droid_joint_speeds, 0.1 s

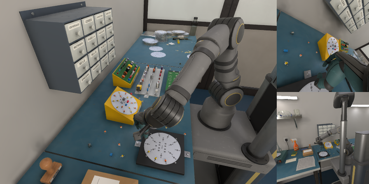R joints -19 17 37 107 -47 78 126, 369 230 52, 0 0 -100, 63 -77 0, 12, tips 14 22 91, 14 57 91, 6 36 63. Torso joints 367. Base. Camera 301 587 488, 18 -80 -58, -97 -22 1

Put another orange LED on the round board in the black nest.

[-0.01, 0.01, 0.00, -0.01, -0.01, 0.01, 0.01, 0.85, 0.000, 0.000, 0.000, 0.000, 0.000, 0.000, 0.000, 0.000, 0.000, 0.000, -0.040, -0.174, 0.00]
